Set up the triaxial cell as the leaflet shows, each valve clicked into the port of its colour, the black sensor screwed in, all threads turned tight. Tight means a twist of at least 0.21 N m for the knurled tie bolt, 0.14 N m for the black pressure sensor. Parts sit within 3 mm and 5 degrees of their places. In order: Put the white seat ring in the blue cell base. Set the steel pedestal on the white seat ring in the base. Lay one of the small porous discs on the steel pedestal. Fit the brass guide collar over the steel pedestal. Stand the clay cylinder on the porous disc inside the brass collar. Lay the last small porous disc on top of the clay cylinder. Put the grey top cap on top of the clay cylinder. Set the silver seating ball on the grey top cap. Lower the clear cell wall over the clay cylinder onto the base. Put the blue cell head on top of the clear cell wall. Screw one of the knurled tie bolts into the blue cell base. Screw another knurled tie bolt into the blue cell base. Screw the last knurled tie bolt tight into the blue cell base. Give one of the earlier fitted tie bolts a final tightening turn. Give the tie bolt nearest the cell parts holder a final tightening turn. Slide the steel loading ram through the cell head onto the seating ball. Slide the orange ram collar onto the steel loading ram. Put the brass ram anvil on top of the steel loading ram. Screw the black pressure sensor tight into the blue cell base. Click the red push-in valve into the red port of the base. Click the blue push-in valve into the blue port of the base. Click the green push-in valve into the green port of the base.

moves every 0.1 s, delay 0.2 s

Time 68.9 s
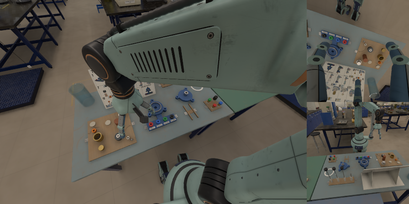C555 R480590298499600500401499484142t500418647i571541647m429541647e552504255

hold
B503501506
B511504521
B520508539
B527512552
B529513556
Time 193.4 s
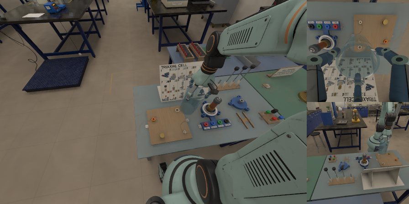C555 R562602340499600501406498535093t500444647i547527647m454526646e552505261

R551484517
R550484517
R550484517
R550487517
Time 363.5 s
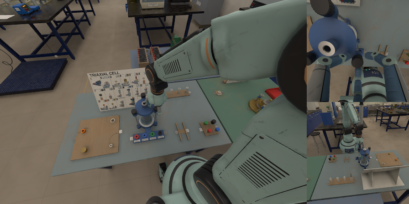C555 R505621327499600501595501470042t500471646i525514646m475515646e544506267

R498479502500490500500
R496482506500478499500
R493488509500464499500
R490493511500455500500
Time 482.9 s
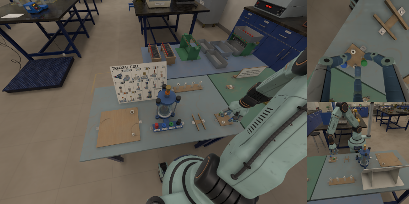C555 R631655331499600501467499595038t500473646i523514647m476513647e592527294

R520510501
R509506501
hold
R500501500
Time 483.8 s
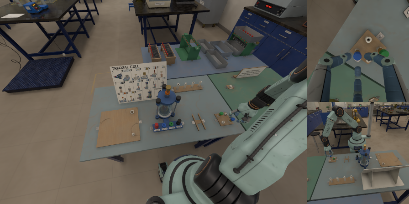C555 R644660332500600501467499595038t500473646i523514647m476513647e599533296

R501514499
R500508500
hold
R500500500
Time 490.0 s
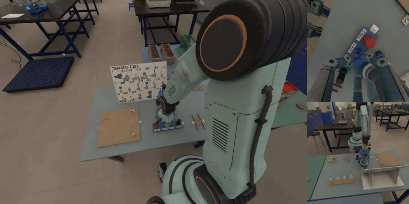C555 R519661323499600501475499597019t500483646i515508646m484509646e535518293

R500504500
R500504500
R500503500
hold
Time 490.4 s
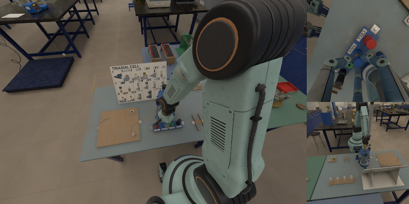C555 R519663323499600501475499597018t500483646i515508646m484509646e534519294

hold
Rt500517491i477488484m523487485
R500502500t500527483i465481471m534481472
R500503500t500530480i462479466m538479467
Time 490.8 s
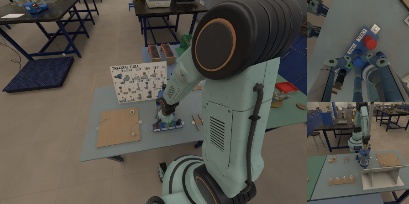C555 R519663323499600501475499597018t500483646i514508646m484508646e534519295

R500505500
R500506499
R500507499
R500507500
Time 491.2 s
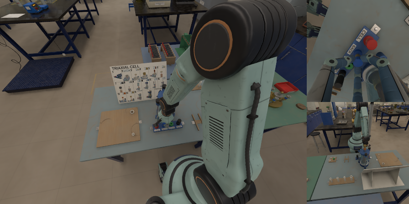C555 R519664323499600501475499597017t500485645i514508646m485508645e533520296

R500508500
R500510500
R500510500
R500510499
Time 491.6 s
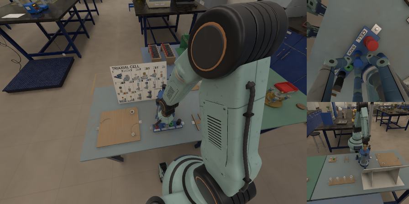C555 R519666323499600501475499597016t500485645i514508645m484508645e533521297

R500511500
R499511500
hold
R500511500
hold
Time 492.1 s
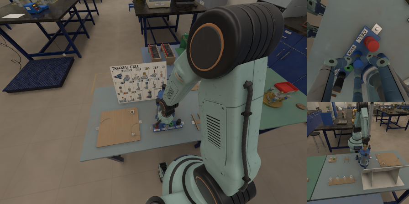C555 R519666323499600501475499597016t500485644i513508645m484508645e532521298

hold
R499508500
R499504500
R500501500
R500498500
R499498500
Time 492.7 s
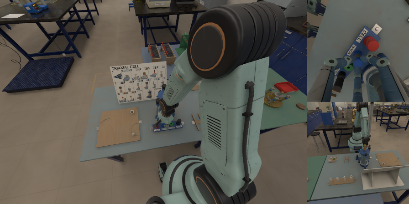C555 R519666323499600501475499597016t500485645i513508645m484508645e533521297

hold
hold
R500500500
hold
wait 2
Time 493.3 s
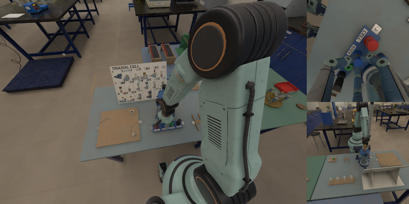C555 R519666323499600501475499597016t500485645i514508645m484508645e533521297

Rt500526484i467481473m533482474
R500499499t500511494i484491491m516491491
Rt500499500i501500500m500500501
R500499499t500497500i502501500m498501500
Rt500496500i503502500m497502500
Rt500492501i508504500m494504500
Ri508504500m494505500
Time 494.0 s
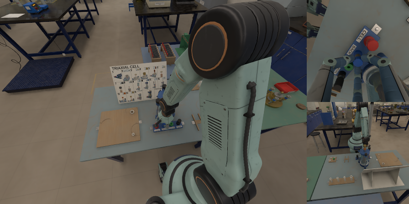C555 R519665323499600501475499597023t500481645i516509646m481510646e533521296

Rt500495501i505503500m496503500
Rm499501500
hold
Rt500499500
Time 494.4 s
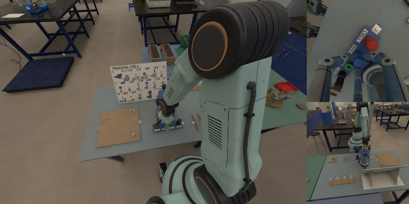C555 R519665323499600501475499597038t500473646i523513646m477513646e533521296

hold
R500499500
R500492500
R500483500
R500469500
R501456500
R506450501
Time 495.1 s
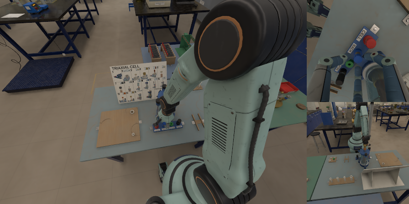C555 R519657323499600501475499597038t500473646i523513646m477513646e536516289

R514451503
R528461506
R540476507
R548492509499499500500
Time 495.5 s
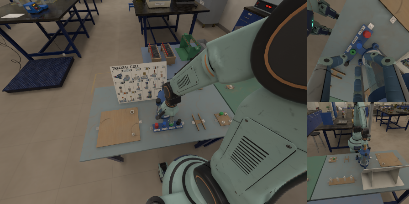C555 R526637324499600501475499597038t500473646i523513646m477513646e545507272

R552504510
R553512510500499499500
R554514510
R553515510500498499500
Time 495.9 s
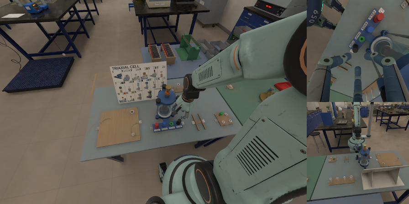C555 R548637328498600500474499596038t500473646i523513646m477513646e550507272

R553515510
R553515510
R553515510501499499500
R553515510
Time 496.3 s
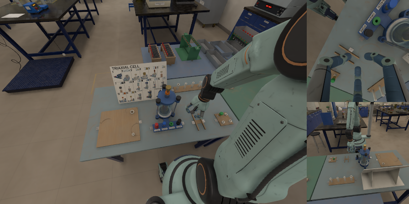C555 R571643333498600500472499596038t500473646i523513646m477513646e557511282

R554515510500499498500
R554516510500499498500
R554516509500499499500
R554516509500499499500
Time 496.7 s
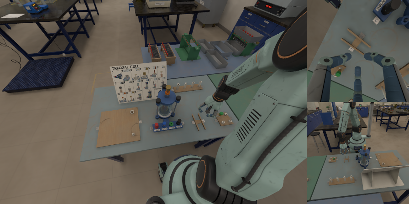C555 R594649337499600501470499595038t500473646i523513646m477513646e569517291

R554516510500498499500
R551516510
R548516509
R537514506
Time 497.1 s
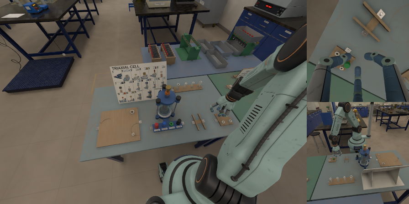C555 R617655341499600500468499595038t500473646i523513646m477513646e582525298

R524512504501499499500
R512508502
hold
hold
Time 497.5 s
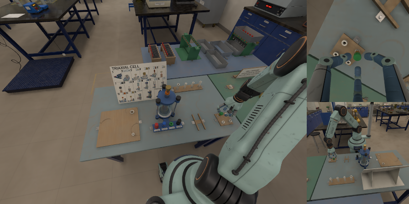C555 R628660343500600501467499594038t500473646i523513646m477513646e590531301

hold
R500507500
R500513501
R500515501
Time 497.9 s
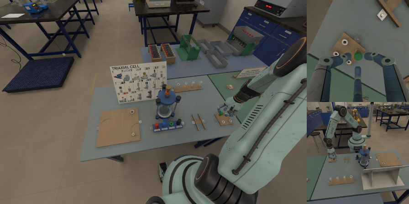C555 R629661343500600501467499595038t500473646i523513646m477513646e590532302

R499513501
R499508500
hold
hold
